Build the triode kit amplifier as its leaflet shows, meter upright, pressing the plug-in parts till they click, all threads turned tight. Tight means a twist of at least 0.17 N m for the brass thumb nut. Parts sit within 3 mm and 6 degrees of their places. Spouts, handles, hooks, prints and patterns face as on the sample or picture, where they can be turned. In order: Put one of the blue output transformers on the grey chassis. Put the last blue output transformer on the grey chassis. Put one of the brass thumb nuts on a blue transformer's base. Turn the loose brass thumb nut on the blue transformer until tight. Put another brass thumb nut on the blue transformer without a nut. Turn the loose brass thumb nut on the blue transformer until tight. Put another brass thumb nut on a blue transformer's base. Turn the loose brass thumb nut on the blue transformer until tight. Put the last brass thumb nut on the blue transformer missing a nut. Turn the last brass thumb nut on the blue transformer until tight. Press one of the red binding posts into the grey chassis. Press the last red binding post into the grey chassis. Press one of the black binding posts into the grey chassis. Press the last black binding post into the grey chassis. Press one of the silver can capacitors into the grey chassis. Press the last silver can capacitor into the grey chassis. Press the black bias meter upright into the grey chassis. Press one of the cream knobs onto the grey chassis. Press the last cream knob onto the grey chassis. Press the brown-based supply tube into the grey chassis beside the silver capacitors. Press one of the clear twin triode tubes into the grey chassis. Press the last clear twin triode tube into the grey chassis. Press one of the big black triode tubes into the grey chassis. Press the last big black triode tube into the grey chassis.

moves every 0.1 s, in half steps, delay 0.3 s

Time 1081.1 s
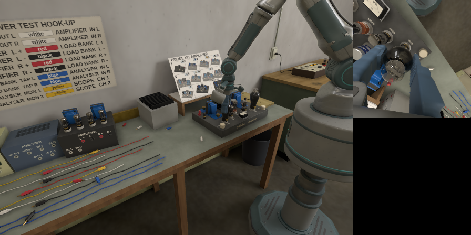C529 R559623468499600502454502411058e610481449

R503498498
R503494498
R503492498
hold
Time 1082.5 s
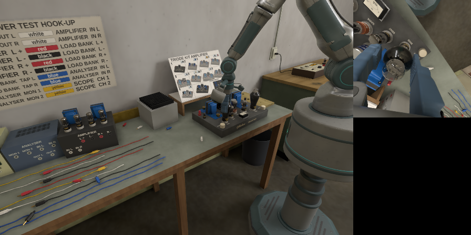C529 R559622468499600500454500411067e612480449

R503440498
R502418499
R503402498
R509396492
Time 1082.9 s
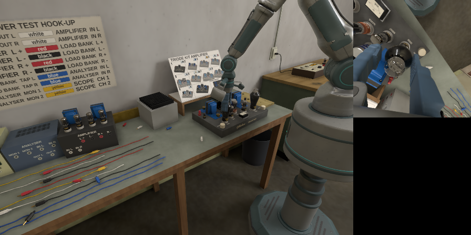C529 R559618467499600500454500411067e614478448

R516400480
R522416471
R523434470501500497500
R521454474
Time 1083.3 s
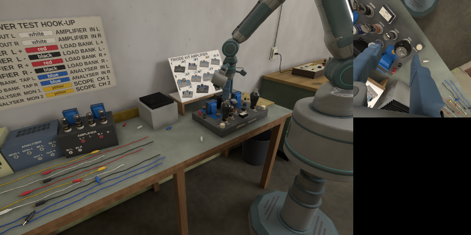C529 R560599466499600500454500411067e627470443

R514470481499500498500
R511482491
R505490497
hold
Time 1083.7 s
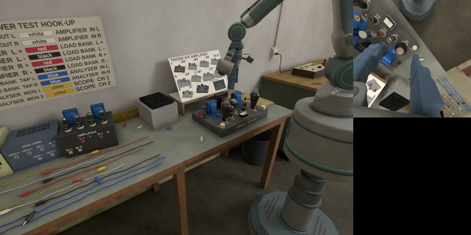C529 R564585460500600501454501411067e638464438

hold
hold
hold
hold
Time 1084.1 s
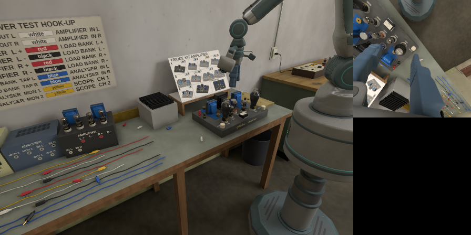C529 R565582459500600500454500411067e640464437

hold
hold
hold
hold
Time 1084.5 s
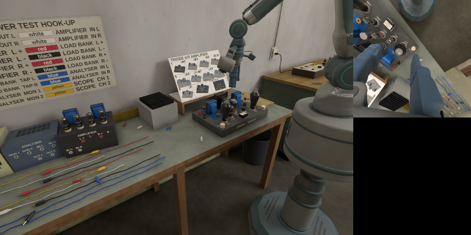C529 R565582459500600500454500411067e640464437

hold
hold
hold
hold
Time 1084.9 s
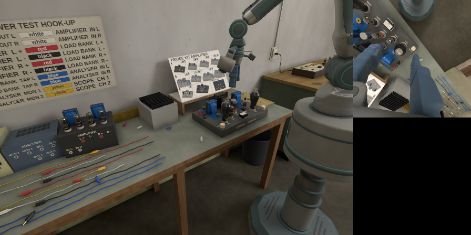C529 R565582459500600500454500411067e640464437

done
